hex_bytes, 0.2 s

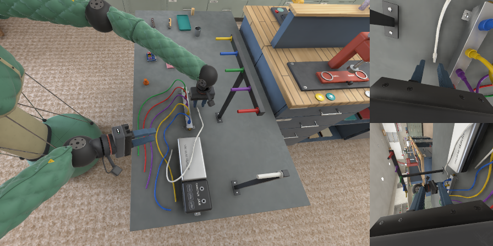R -74 529 218, 88 29 38, -20 94 -27, 33. L 128 714 473, 0 100 0, -99 0 -12, 32. Camera 742, 7 89 45, 100 -8 0

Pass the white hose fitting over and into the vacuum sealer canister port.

800800800800800800B3F80180E81881780178EC03
